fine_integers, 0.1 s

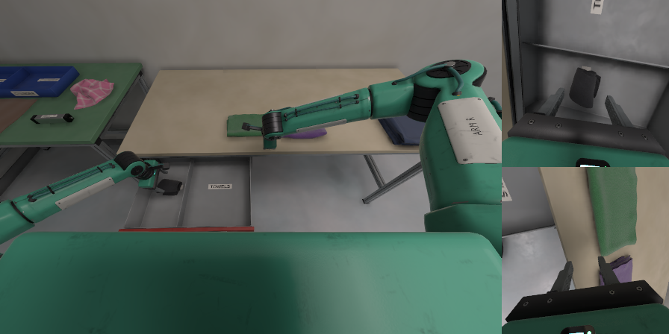R 623 -70 870, 49 0 -87, 87 1 49, 49. L 484 408 740, 19 -6 -98, -98 -1 -19, 81. Base. Head 0 57. Camera 125 2 1428, 54 0 -84, 0 -100 0
62341,-6953,87019,19274,19403,5074,4923,48399,40827,74030,-21487,21433,-2701,8061,0,0,0,12,10000

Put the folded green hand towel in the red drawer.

63045,-6981,86921,19259,19561,4992,4923,48740,38524,77737,-21192,21210,-2839,7661,1,0,0,29,9993
